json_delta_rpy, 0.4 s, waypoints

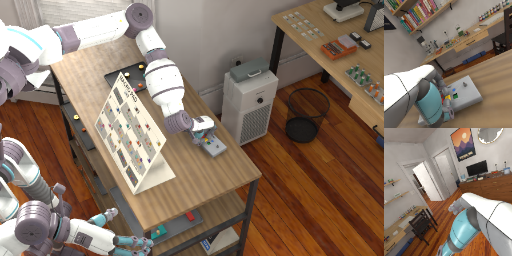R 652 -323 511, 41 70 -58, 88 -48 4, 119, tips 21 -14 152, 30 130 154, 6 130 155. L 661 438 24, 7 12 -99, -47 -87 -14, 2, tips 24 -41 132, 28 -71 135, 9 -55 81. Base. Camera 990 -926 1702, -18 63 -75, 95 30 2

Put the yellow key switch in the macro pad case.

{"right": {"position": {"x": 0.8, "y": 0.7, "z": 0.6}, "thumb": {"thumb_x": -0.1, "thumb_y": 0.0, "thumb_z": 0.0}}, "left": {"position": {"x": -0.2, "y": 4.6, "z": 1.8}, "rotation": {"roll": 0.2, "pitch": 0.1, "yaw": 0.1}, "grip": 0.00, "thumb": {"thumb_x": 0.4, "thumb_y": -3.0, "thumb_z": 0.2}, "index": {"index_x": 0.6, "index_y": 3.6, "index_z": -1.9}, "middle": {"middle_x": 0.0, "middle_y": 0.0, "middle_z": -0.1}}, "base": {"forward": 0.0, "left": 0.2, "turn_left": 0.0}}
